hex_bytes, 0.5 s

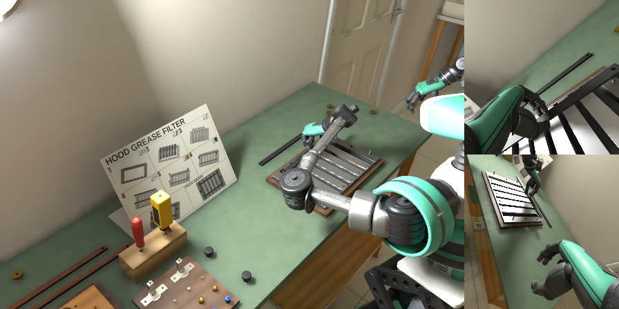R 744 839 1349, 0 100 0, -99 0 13, 40, tips 14 20 124, 24 74 126, 7 75 125, -10 40 66, -21 40 59. L 313 912 1197, 0 100 1, 72 1 -69, 14, tips 15 -31 125, 23 -60 125, 6 -60 126, -10 -43 57, -22 -41 52. Base. Camera 991, 1 62 78, 100 -1 0

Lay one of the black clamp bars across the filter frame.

8008008008008008009548008008008008008008008008008008008008008008007F87E785D7AF7D7831FEB800800800800800800800800800800800800800800800800800800
